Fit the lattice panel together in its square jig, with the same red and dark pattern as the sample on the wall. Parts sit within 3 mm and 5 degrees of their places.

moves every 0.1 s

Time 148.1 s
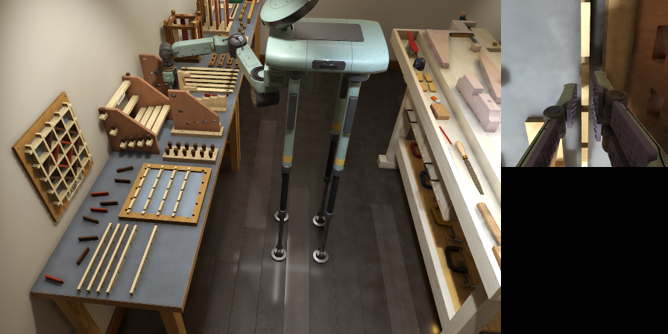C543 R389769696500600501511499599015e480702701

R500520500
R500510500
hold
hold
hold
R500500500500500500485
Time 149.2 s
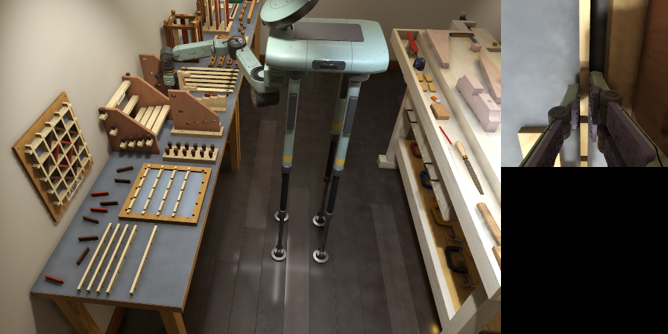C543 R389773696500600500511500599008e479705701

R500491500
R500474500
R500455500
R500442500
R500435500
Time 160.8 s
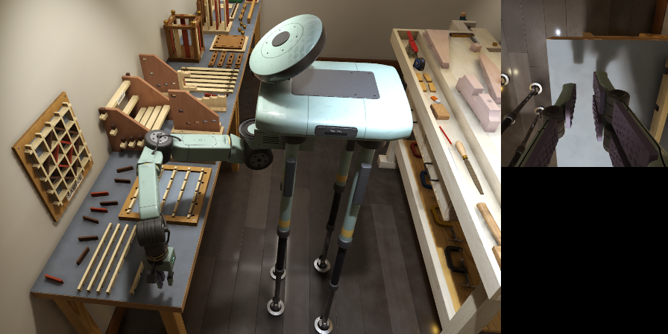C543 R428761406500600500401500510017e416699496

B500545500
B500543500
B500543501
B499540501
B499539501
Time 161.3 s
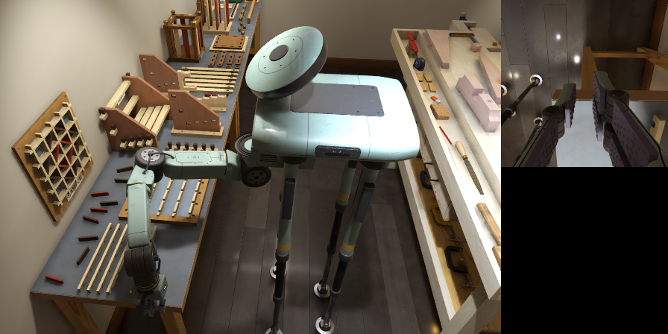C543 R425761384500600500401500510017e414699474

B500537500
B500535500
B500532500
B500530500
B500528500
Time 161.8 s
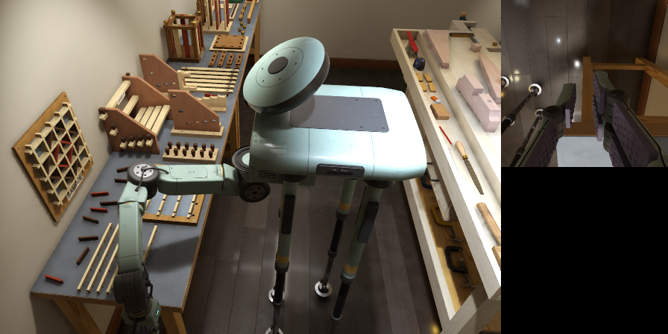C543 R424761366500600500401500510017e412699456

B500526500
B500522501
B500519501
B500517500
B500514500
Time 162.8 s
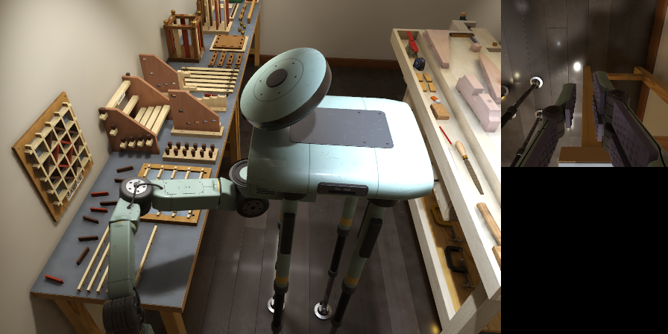C543 R422761351500600500401500510017e410699441

hold
hold
hold
hold
R497500515
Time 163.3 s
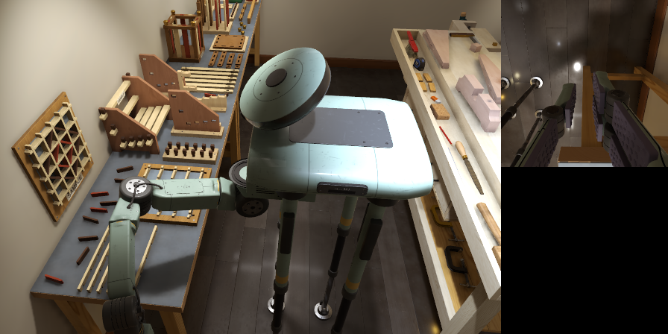C543 R422761352500600500400500510017e410699441

R493500532
R489500548
R488501557
R488501560
R487501561
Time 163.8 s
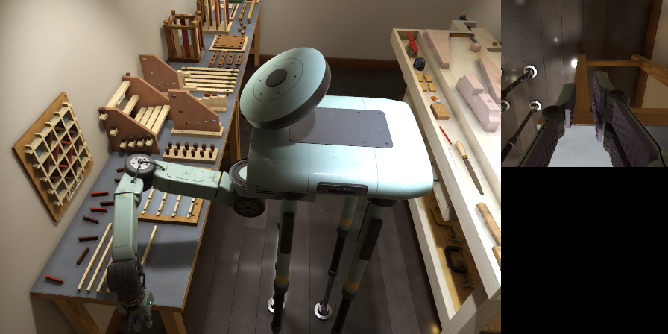C543 R417762378499600499401499510017e408698466

R487501561
R487501561
R487501561
R487501561
R487501561
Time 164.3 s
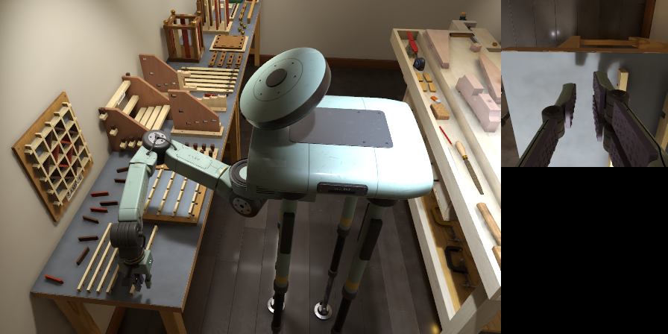C543 R410762410499600499401500510017e415699498

R487501562e528508556
R487500562e532510555
R487501560
R488502556
R490504549
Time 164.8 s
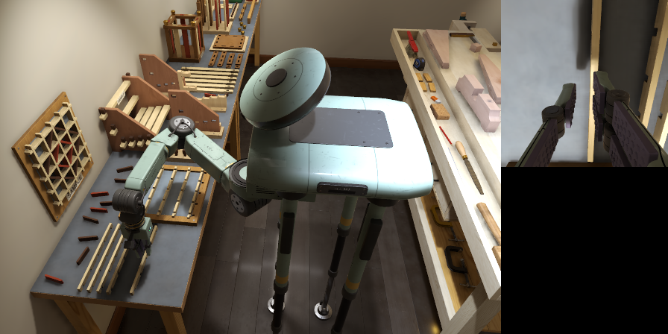C543 R404763440500600499401500510017e432703525

R493507532
R495509519
R498507508
hold
R500500500
hold
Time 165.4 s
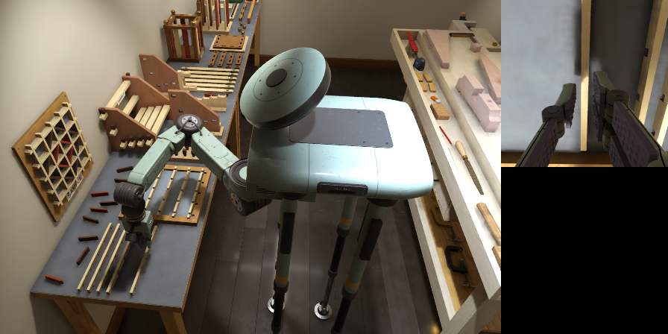C543 R402766447500600500400500510017e438706531

R500501500
R500508500500501500500
R500516500
R500518500
R500515500
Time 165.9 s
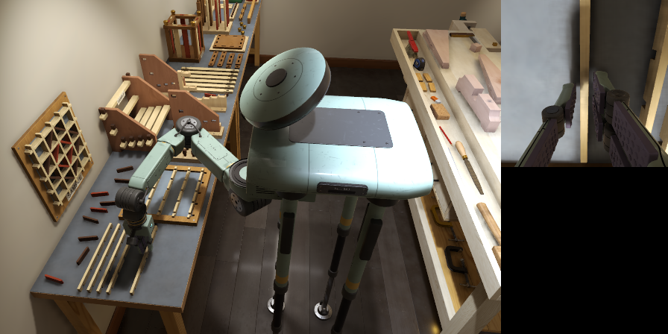C543 R402771447500600500401500511017e438708531

R500508500
hold
hold
R500500500500500500483
hold
hold
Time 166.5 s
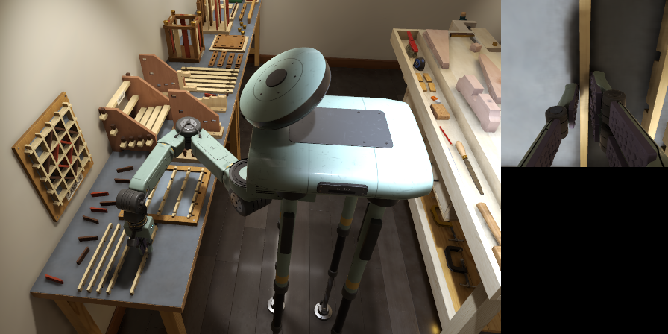C543 R402773447500600500401500511009e437709531

hold
hold
hold
R500497500
R500484500
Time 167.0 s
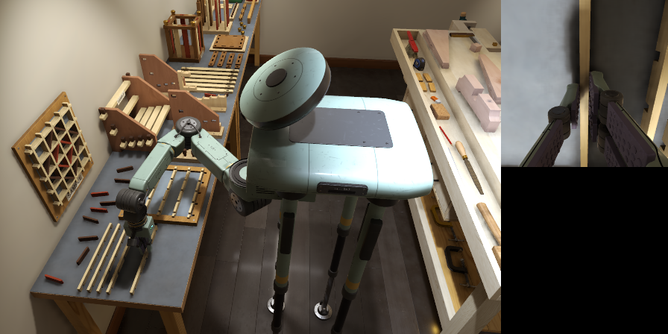C543 R402772447500600500401500511008e437709531

R501471505500502500500
R504469523500510500500
R508477543500519500500
R510488557500526499500
R511496561500528499500
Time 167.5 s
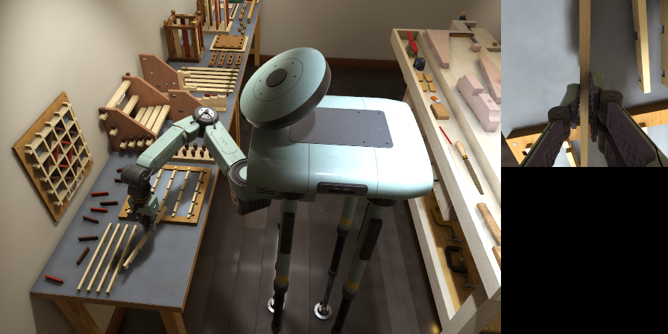C543 R406760465500600499408500538008e452703540

R511500562501528499500
R511500563501528500500e558504522
R511500563501528500500
R511500561500527500500
R511500563501528500500
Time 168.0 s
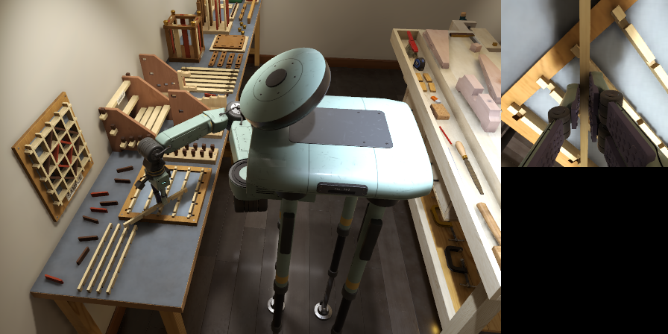C543 R411760498500600499437500578008e482705551

R511500562501528500500
R511500561501528500500
R511500561500528500500
R511500563500528500500
R510499560501526500500
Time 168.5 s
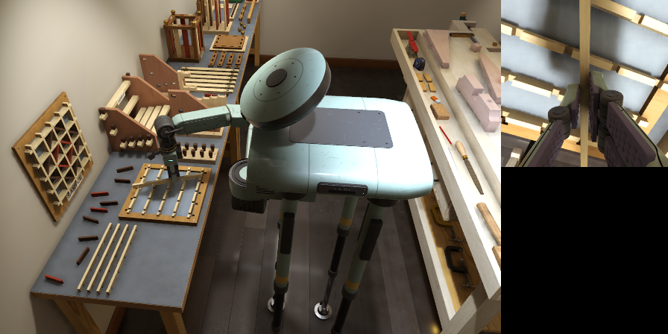C543 R417760526500600499477501597008e504705551

R509500557501525500500
R509502550501522500500
R506505534501516500500
R502507518501509500500
R500506508
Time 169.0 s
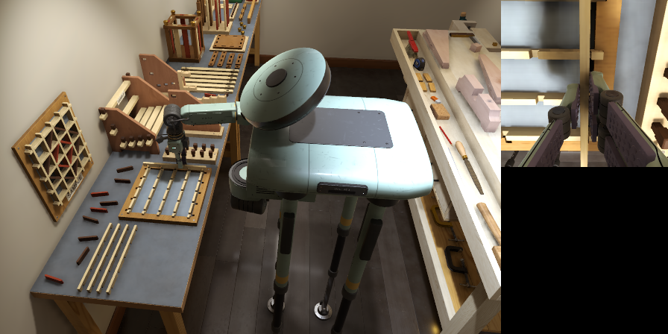C543 R421762548500600500511500599008e511706550

hold
hold
hold
R500500499
hold
R500505501
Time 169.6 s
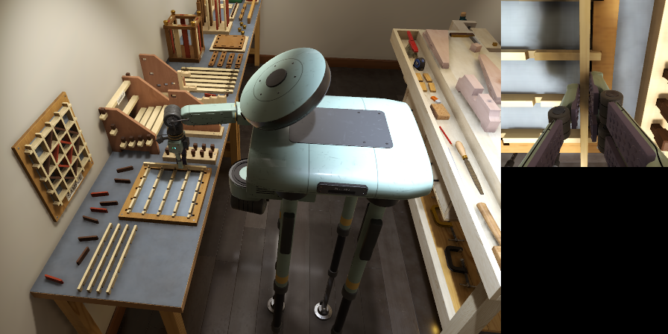C543 R421763548500600501511499599008e511706550

R500508501
R500508499
R500504497
R500506498
R500508499
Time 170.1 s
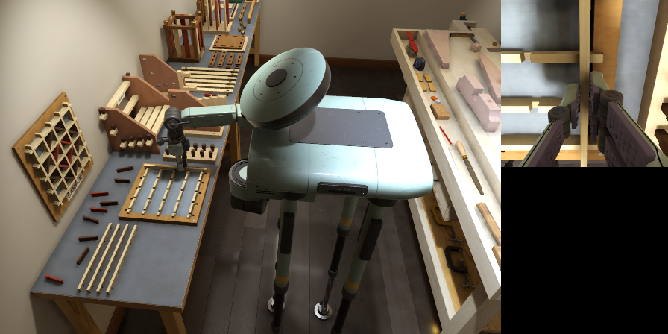C543 R421767548500600501511499599008e511707551

R500507500
R500503502
R499502502
R498502502
R497503502
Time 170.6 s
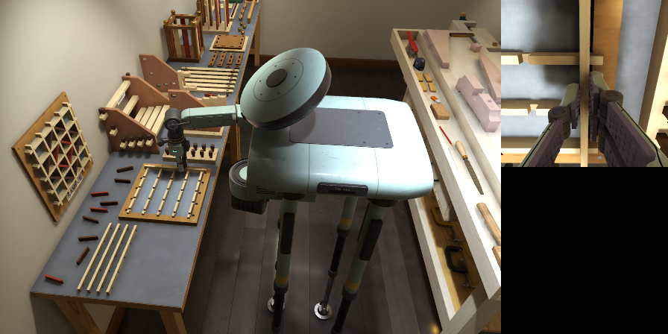C543 R420767548500600500511500599009e511708551

R497503501
R498502499
R499501497
R499503498
R499504499
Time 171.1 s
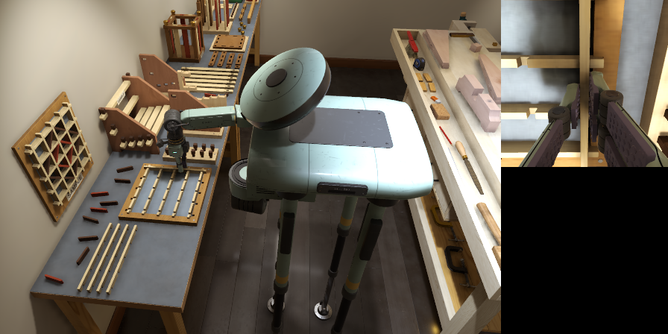C543 R420769548500600501511499599009e511708551

R499505499
R499505499e500506501
Re500506501
hold
hold
R500500500500500500500
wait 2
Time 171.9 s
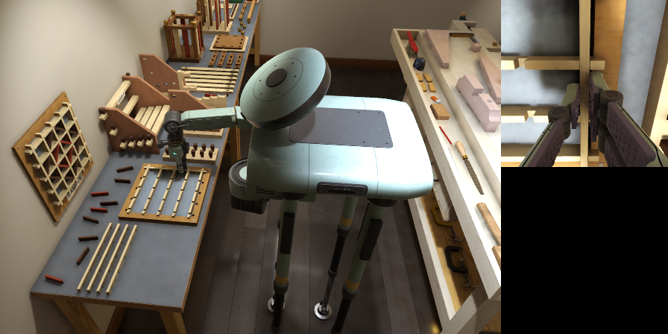C543 R420770548500600501511499599008e511710551

hold
R500500500500500500510
R500500500500500500509
hold
hold
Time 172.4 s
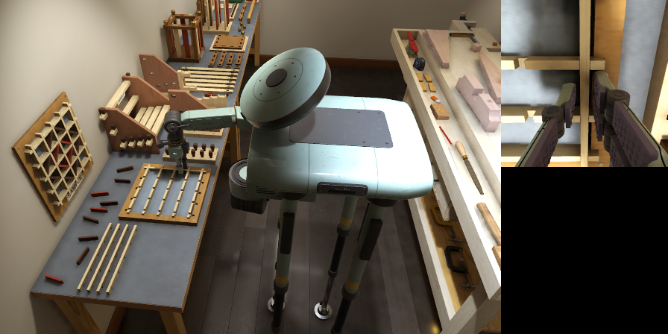C543 R420770548500600501511499599018e511710551

R500499500
R498490495499498500500
R496479489499496500500
R490480472500488500500
R483488454500479500500
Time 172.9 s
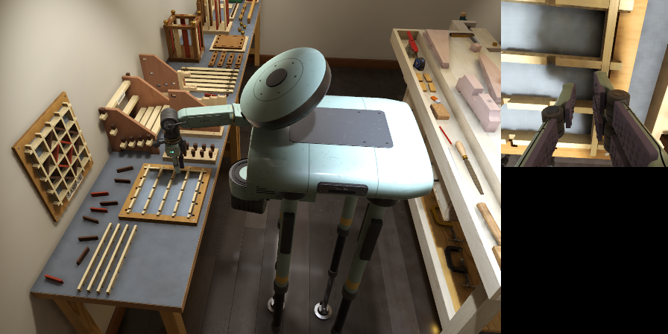C543 R417763540500600500500500600018e508707551

R479496443500474500500
R478499440500473500500
R478500440500473500500
R478500441499474500500
R479500442499474500500
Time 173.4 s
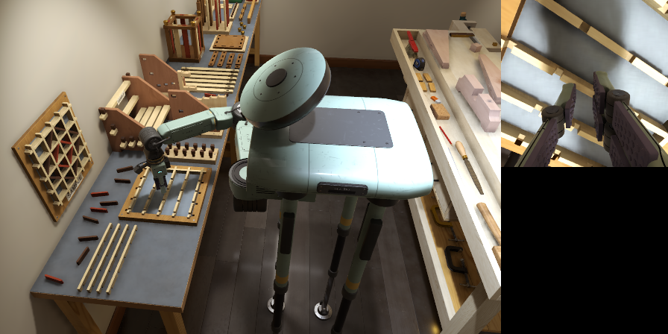C543 R406763510500600500454500589018e489705551

R479500442500474500500
R478500440500473500500
R478500440500473500500
R479500441499473500500e446503481
R478500441499473500500e445506477
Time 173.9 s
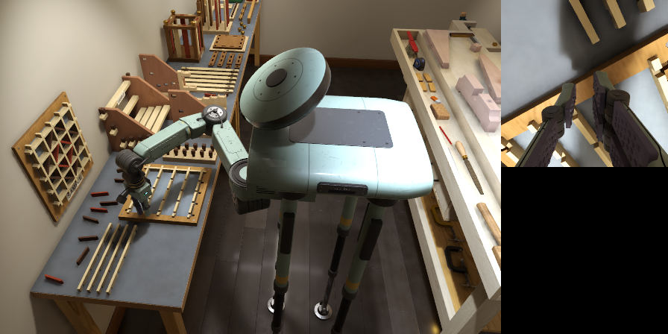C543 R394763479500600501417500556018e461705545

R478500442499474500500
R479500442500474500500
R480501445500476501500
R482502452499478501500
R487506465499484500500
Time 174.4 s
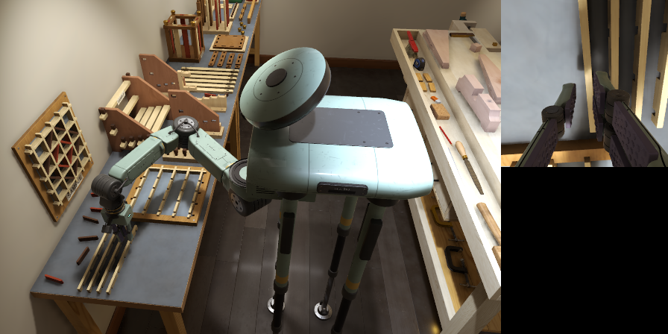C543 R384763452500600500401500517018e435706529

R492509479499490500500
R497507491
R499503498
hold
hold
R500508501
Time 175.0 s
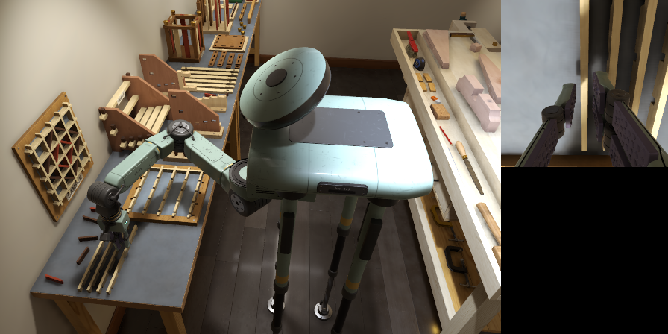C543 R383766448500600500401500511018e431708525

R500516501
R500519500
R500515500
R501508500
hold
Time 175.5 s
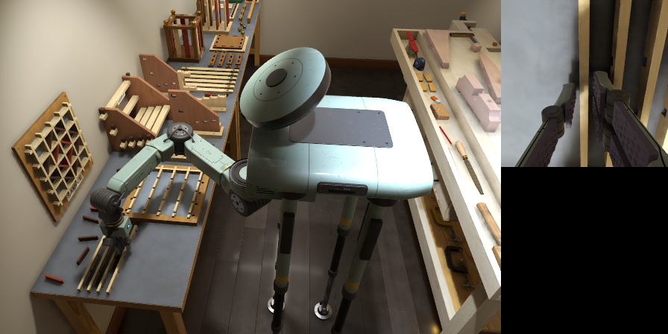C543 R383773448500600500401500512018e431711525

R500500500
hold
R500500500500499500482
hold
hold
hold
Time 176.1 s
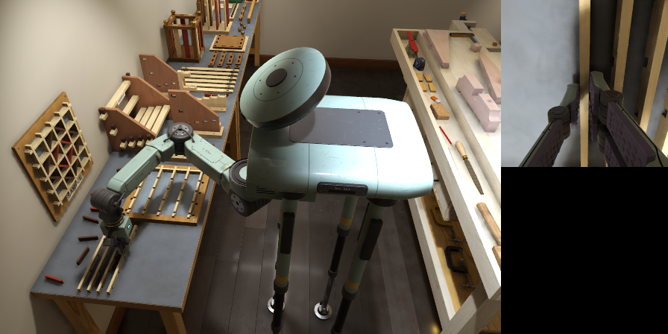C543 R383773448500600500401500511009e431711525

hold
hold
R500497500
R500484500500501500500
R501470504500503500500
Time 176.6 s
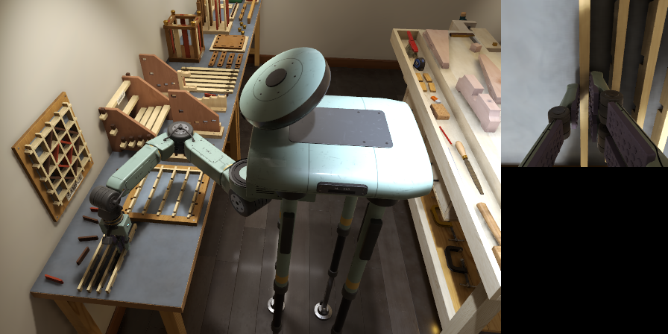C543 R383769448500600500401500512008e431710525

R509469523500512500500
R517477543500522500500
R523489556500529500500
R525496559500531500500
R525500559500531499500e554501532
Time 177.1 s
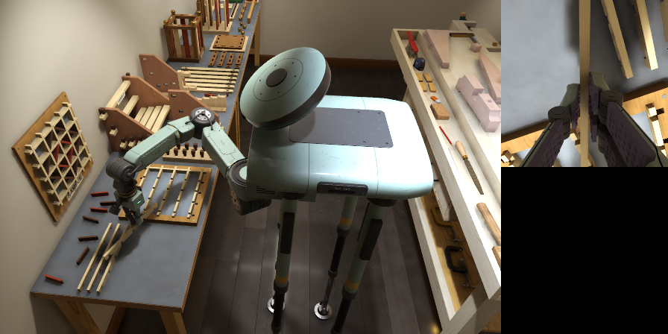C543 R393760472499600500415499552008e450704539

R525501560500532499500
R525501560500532499500
R525500561501532499500
R524500560501531499500
R524500560501532500500
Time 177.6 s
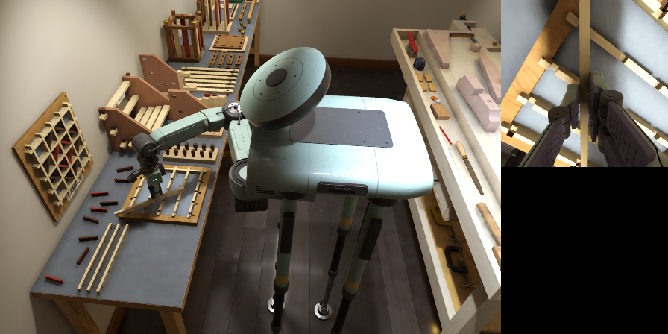C543 R406761503500600500456500590008e480704550

R524500559500531500500
R524500558500530500500
R522501555500528499500
R520502549501526499500
R514505533501518500500
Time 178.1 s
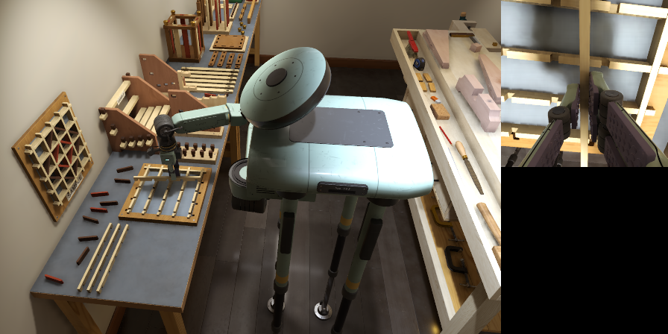C543 R417761530500600500505500600008e504704551

R508508520501511500500
R503506508
hold
hold
hold
hold
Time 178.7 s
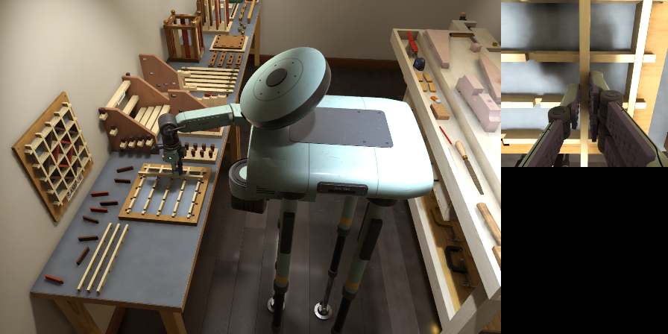C543 R418763533500600500511500599008e507704551

R501505501
R502509501e502508501
R501508499
R500504497
R499506498
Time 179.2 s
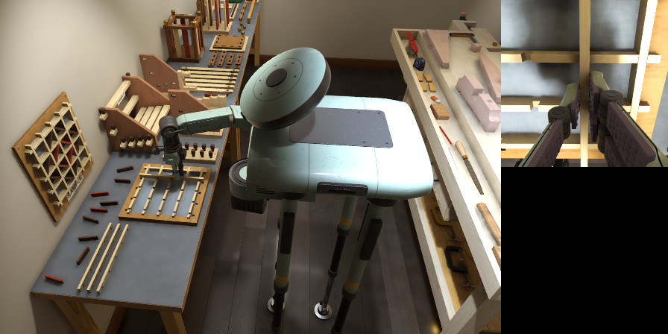C543 R419766533500600500511500599009e508707551

R500508499
R500507501
R500503502
R499503503
R498503503500500500500
